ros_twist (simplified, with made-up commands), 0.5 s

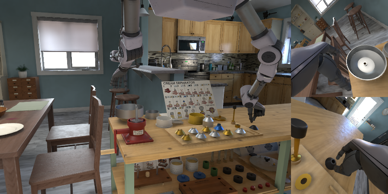R 116 -679 865, 0 -10 -100, 1 -100 10, 10, tips 15 28 125, 22 64 125, 5 44 74, -11 40 66, -27 38 59. L 641 -27 1046, 0 0 -100, -100 0 0, 96, tips 15 12 123, 26 -105 124, 5 -106 125, -16 -106 122, -40 -102 103. Base. Camera -555 540 1241, 83 -52 -19, -53 -85 0

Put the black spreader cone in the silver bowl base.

right_twist: {linear: {x: -0.003, y: -0.001, z: -0.005}, angular: {x: 0.00, y: 0.01, z: -0.01}}
right_gripper: {position: 0.010}
right_thumb: {thumb_x: 0.000, thumb_y: 0.000, thumb_z: 0.000}
right_index: {index_x: 0.000, index_y: 0.000, index_z: 0.000}
right_middle: {middle_x: 0.000, middle_y: 0.000, middle_z: 0.000}
right_ring: {ring_x: 0.000, ring_y: 0.000, ring_z: 0.000}
right_little: {little_x: 0.000, little_y: 0.000, little_z: 0.000}
left_twist: {linear: {x: 0.000, y: 0.000, z: 0.000}, angular: {x: 0.00, y: 0.00, z: 0.00}}
left_gripper: {position: 0.096}
left_thumb: {thumb_x: 0.000, thumb_y: 0.000, thumb_z: 0.000}
left_index: {index_x: 0.000, index_y: 0.000, index_z: 0.000}
left_middle: {middle_x: 0.000, middle_y: 0.000, middle_z: 0.000}
left_ring: {ring_x: 0.000, ring_y: 0.000, ring_z: 0.000}
left_little: {little_x: 0.000, little_y: 0.000, little_z: 0.000}
cmd_vel: {linear: {x: 0.000, y: 0.000}, angular: {z: 0.000}}
